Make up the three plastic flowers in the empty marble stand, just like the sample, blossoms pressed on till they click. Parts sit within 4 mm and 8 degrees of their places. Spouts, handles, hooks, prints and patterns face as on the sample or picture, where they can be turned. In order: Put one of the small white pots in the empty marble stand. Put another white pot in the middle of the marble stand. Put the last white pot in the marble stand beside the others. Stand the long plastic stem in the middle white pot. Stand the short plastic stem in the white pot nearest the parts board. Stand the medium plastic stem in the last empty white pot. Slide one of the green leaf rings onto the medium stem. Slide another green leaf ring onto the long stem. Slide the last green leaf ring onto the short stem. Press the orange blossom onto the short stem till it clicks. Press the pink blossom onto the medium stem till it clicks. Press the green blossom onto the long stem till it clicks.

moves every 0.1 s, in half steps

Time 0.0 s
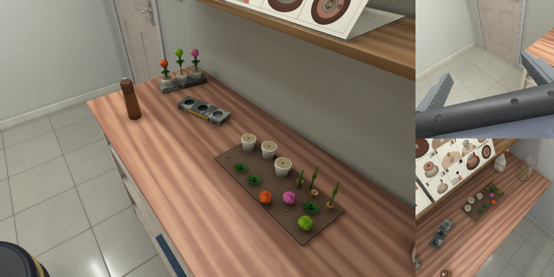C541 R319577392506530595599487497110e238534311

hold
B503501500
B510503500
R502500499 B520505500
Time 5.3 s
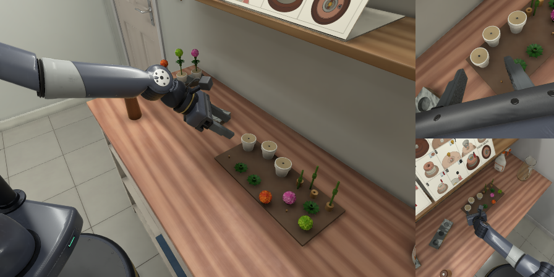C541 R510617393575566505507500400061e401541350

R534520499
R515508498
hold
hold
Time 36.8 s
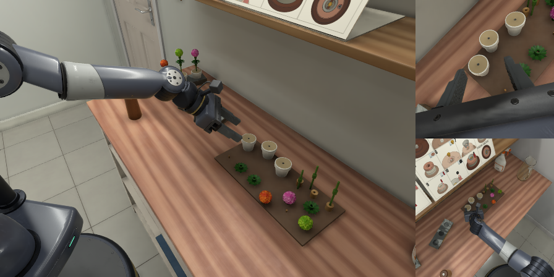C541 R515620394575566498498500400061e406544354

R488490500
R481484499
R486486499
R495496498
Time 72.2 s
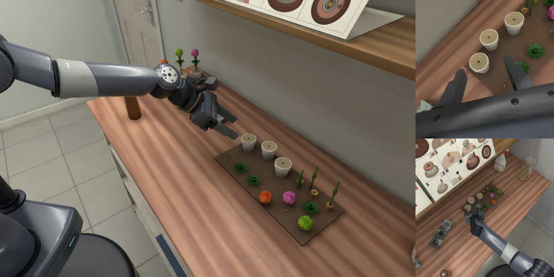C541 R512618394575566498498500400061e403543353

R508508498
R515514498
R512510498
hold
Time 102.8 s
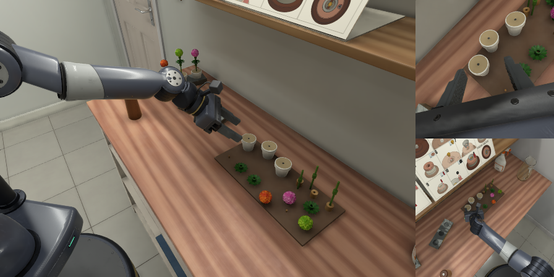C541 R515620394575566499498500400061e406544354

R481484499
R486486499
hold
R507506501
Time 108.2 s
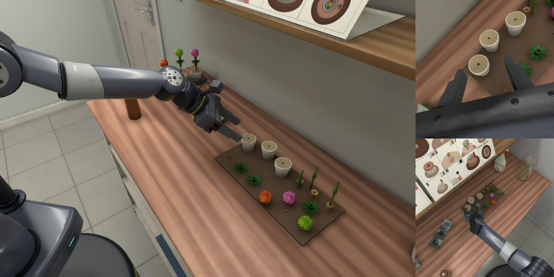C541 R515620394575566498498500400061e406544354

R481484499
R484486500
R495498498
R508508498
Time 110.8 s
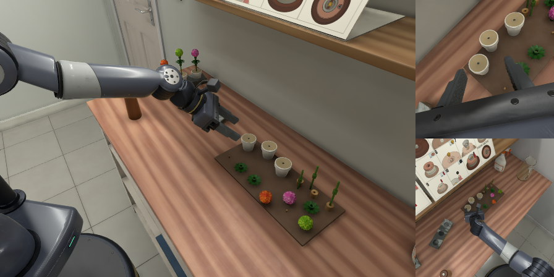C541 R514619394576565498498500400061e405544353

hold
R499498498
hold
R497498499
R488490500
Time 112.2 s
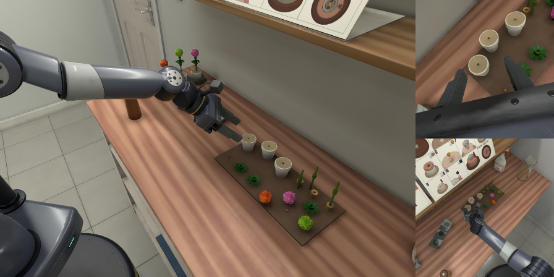C541 R515620394575566498498500400061e406544354

R488490500
R481484499
R486486499
hold
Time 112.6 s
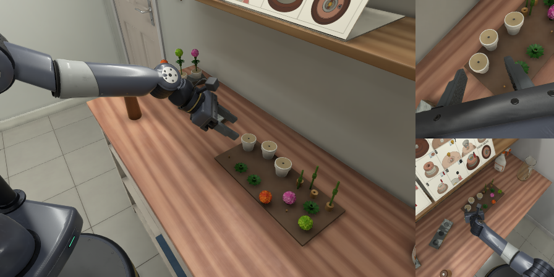C541 R513618394575566498498500400061e404543353

R506506499
R515514498
R512510498
R503502498
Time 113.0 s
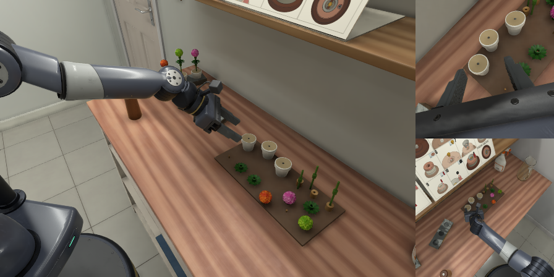C541 R515620394575566498498500400061e406544354

hold
hold
R490490499
R481484499
R484486500
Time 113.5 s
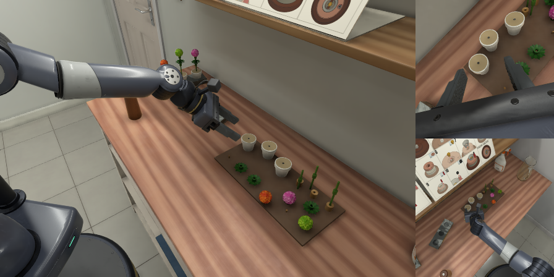C541 R514619394575566498498500400061e404543353

R496496500
R509506500
R515512498
R512510498
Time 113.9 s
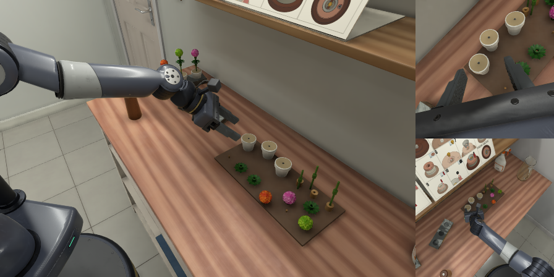C541 R514619394575566498498500400061e405544353

R503502498501500497500
hold
hold
R490490499
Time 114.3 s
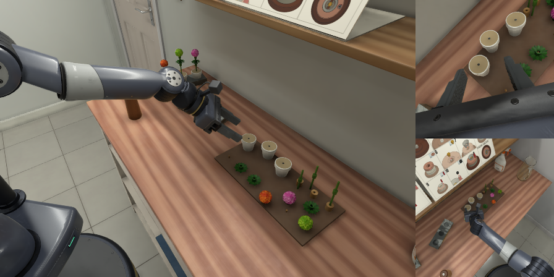C541 R515620394576565499498500400061e406544354

R481484499
R484486500
R495494498
R508506498
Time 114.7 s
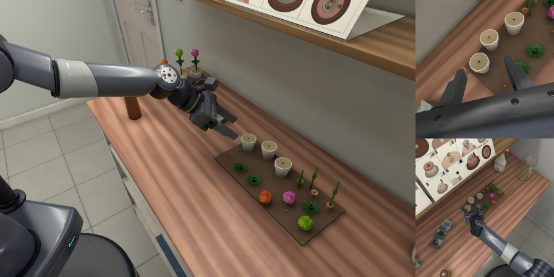C541 R512618394576565499498500400061e403543353

R517512497
R512510498
R503502498
R499498498500500500500
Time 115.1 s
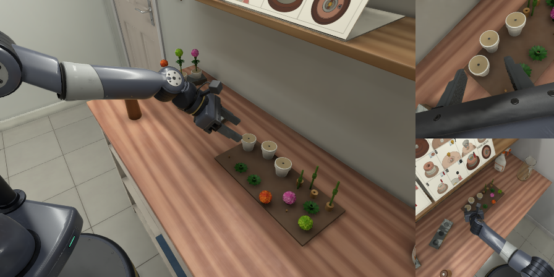C541 R515620394576565499498500400061e406544354

hold
R496498497
R488490500
R482484501
R486486499
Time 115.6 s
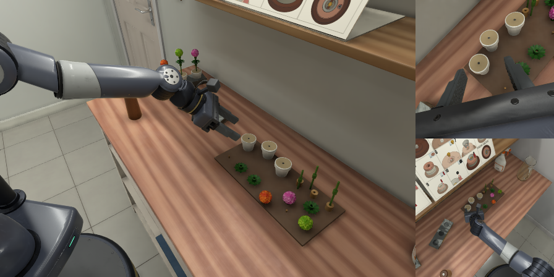C541 R514619394576565498498500400061e404543353

R495496498
R508506498
R515512498
R512510498
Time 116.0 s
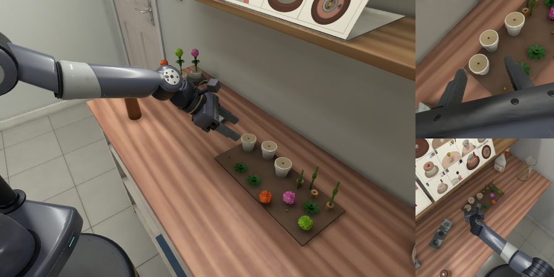C541 R514619394576565498498500400061e405544353

hold
R499498498
hold
R497498499
R488490500
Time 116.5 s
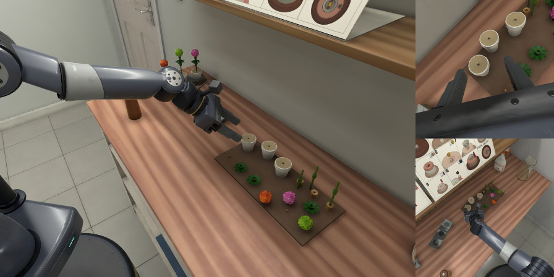C541 R515620394576565498498500400061e406544354

R481484499
R486486499501500502500
hold
R508506498
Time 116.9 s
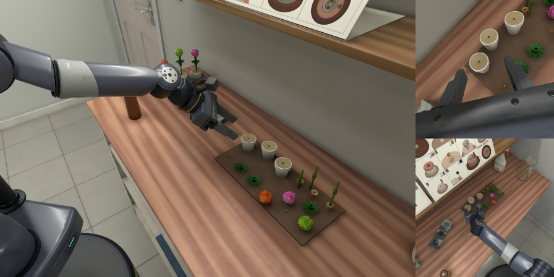C541 R513618394575566499498501400061e403543353

R515514498
R512510498
R503502498
hold
hold
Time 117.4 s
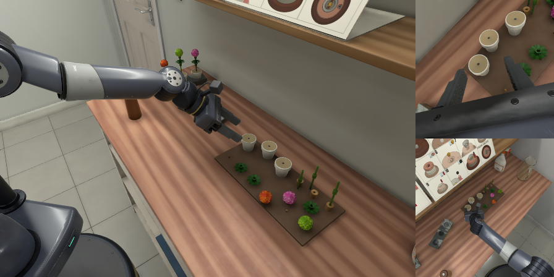C541 R515620394575566499498500400061e406544354

R488490500
R481482499
R486484499
R497496499
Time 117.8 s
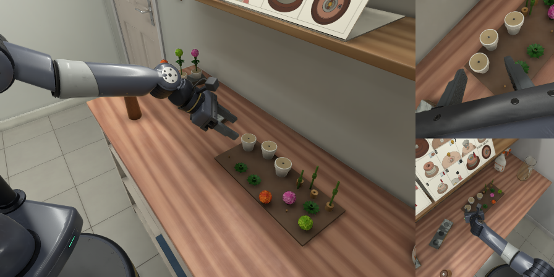C541 R512618394575566499498500400061e403543353

R509508500
R515514498499500498500
R510510497
hold
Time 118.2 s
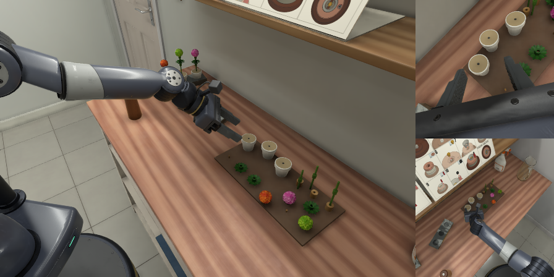C541 R515620394575566498498500400061e406544354

hold
hold
R490490499
R482482501
R485486502
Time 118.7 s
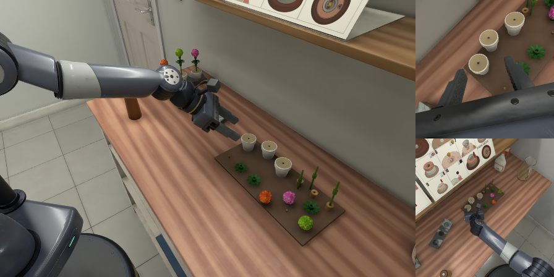C541 R513618394576565498498500400061e404543353

R496496500
R508506498
R517512497
R512510498
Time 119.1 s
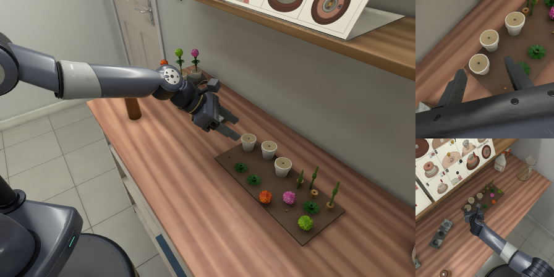C541 R514619394575566498498500400061e405544354

hold
R499498498500500500500
hold
R497498499
R488490500
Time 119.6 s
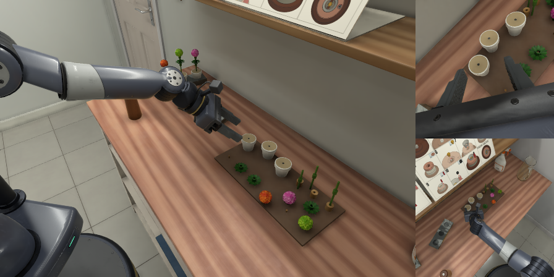C541 R515620394575566498498500400061e406544354

R481482499
R486486499
hold
R508508498
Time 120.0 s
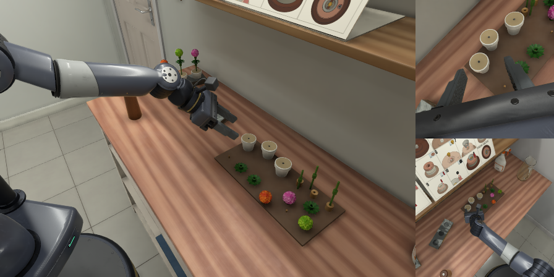C541 R513618394575566498498500400061e404543353

R514512497
R512510498
hold
hold
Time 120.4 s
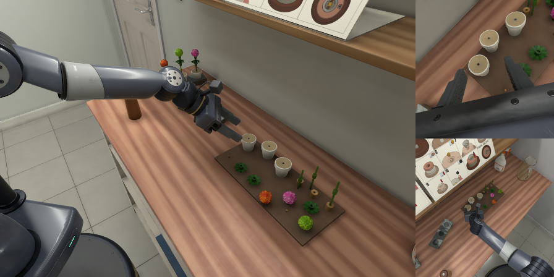C541 R515620394575566498498500400061e406544354

hold
R490490499
R481484499
R483486498
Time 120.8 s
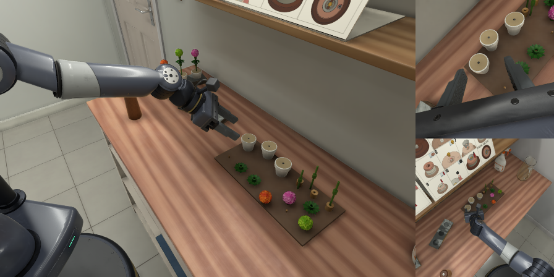C541 R513618394575566498498500400061e404543353

R495494498
R508506498
R515512498
R512510498
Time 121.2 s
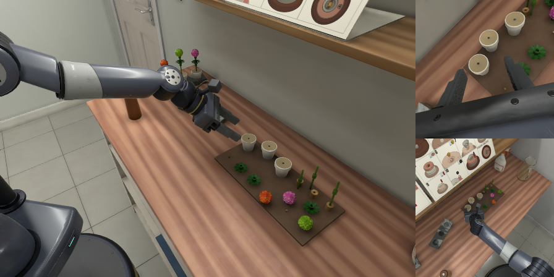C541 R515620394575566498498500400061e405544353

hold
hold
hold
R488490500
R481484499
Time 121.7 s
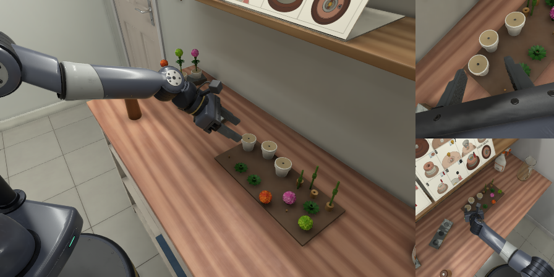C541 R514619394575566498498500400061e405544353

R484486500
R496496500
R509506500
R517512497
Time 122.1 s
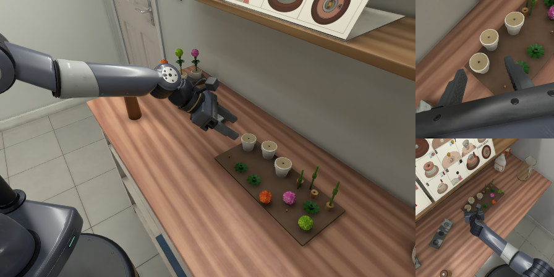C541 R513618394575566498498500400061e404543353

R512510498
hold
hold
R488490500
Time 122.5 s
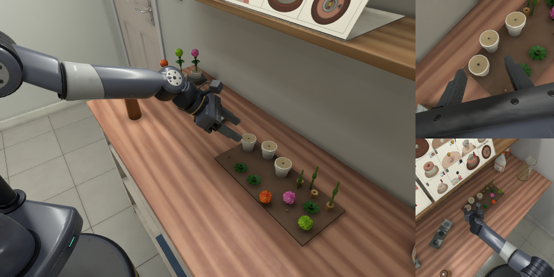C541 R515620394575566498498500400061e406544354

R481484499
R485486497
R495496498
R506506499
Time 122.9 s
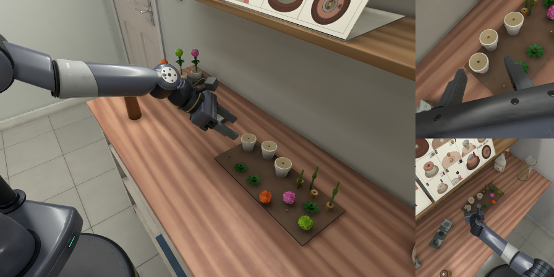C541 R512618394575566498498500400061e403543353

R515512498
R512510498
hold
R499498498
hold
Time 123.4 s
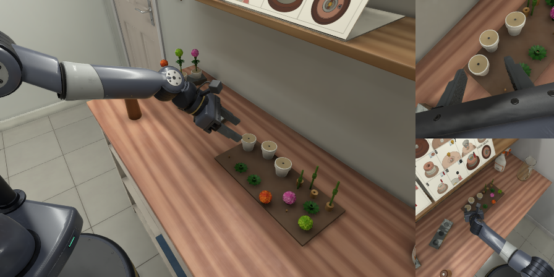C541 R515620394575566498498500400061e406544354

R497498499
R490490499
R483484498
R486486499
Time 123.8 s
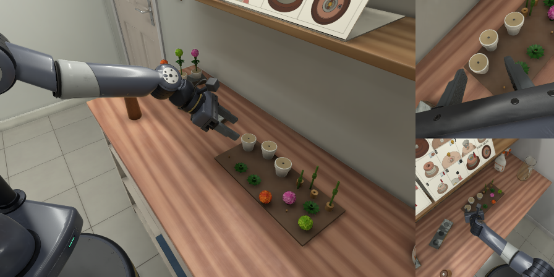C541 R513618394575566498498500400061e404543353

R496496500
R509506500
R517512497
R512510498
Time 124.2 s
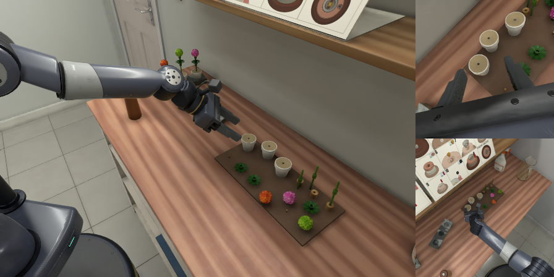C541 R515620394575566498498500400061e405544354

hold
hold
R487490498
R481484499
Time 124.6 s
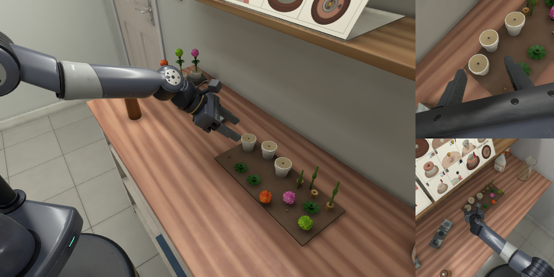C541 R514619394575566498498500400061e405544353

R486486499
R495496498
R508506498
R515512498
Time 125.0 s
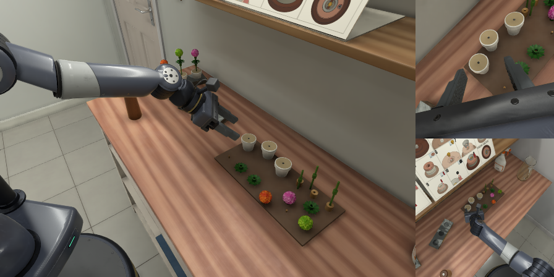C541 R514619394575566498498500400061e404543353

R512510498
hold
R499498498
hold
R497498499
R488490500
